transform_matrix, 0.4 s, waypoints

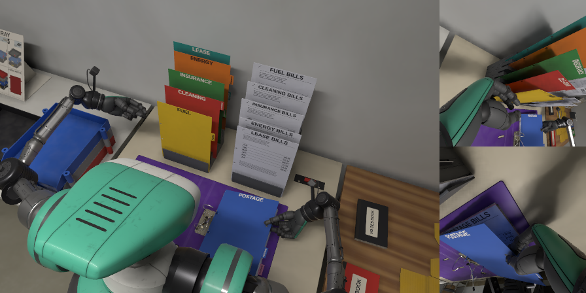R 405 -248 57, -39 90 -18, -6 -22 -97, 0, tips 15 40 123, 23 50 126, 6 51 124, -9 40 59, -20 37 55. L 544 286 264, -17 -98 -14, -83 6 55, 7, tips 15 -36 124, 24 -58 125, 6 -58 126, -10 -41 66, -22 -39 59. Base. Camera -153 -251 1137, 59 20 -78, 35 -94 2
right matrix: 0.918 -0.063 -0.391 0.405 0.370 -0.217 0.903 -0.248 -0.142 -0.974 -0.176 0.057; gripper: 0.000; thumb: 0.015 0.040 0.123; index: 0.023 0.050 0.126; middle: 0.006 0.051 0.124; ring: -0.009 0.040 0.059; little: -0.020 0.037 0.055
left matrix: 0.531 -0.830 -0.168 0.544 -0.209 0.064 -0.976 0.286 0.821 0.553 -0.139 0.264; gripper: 0.007; thumb: 0.015 -0.036 0.124; index: 0.024 -0.058 0.125; middle: 0.006 -0.058 0.126; ring: -0.010 -0.041 0.066; little: -0.022 -0.039 0.059
base: 0.000 0.000 0.000

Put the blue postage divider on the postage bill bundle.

right matrix: 0.919 -0.061 -0.390 0.405 0.369 -0.221 0.903 -0.248 -0.141 -0.973 -0.181 0.057; gripper: 0.001; thumb: 0.019 0.068 0.109; index: 0.019 0.035 0.117; middle: 0.005 0.039 0.117; ring: -0.009 0.040 0.058; little: -0.019 0.038 0.055
left matrix: 0.169 -0.986 0.005 0.698 -0.105 -0.023 -0.994 0.281 0.980 0.167 -0.108 0.303; thumb: 0.016 -0.036 0.124; index: 0.023 -0.058 0.125; little: -0.021 -0.039 0.059
